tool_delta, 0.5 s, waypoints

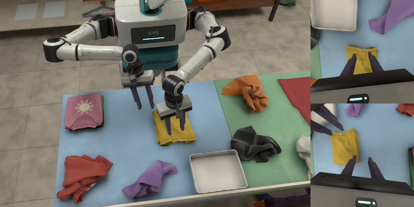R -50 1027 758, 21 94 -29, -96 25 10, 47. L 76 1029 636, 8 99 -8, -94 5 -34, 47. Base. Camera 1115, -1 80 60, 100 1 0

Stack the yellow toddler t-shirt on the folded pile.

R483474528501504473500 L477548520509502527500 B500500500
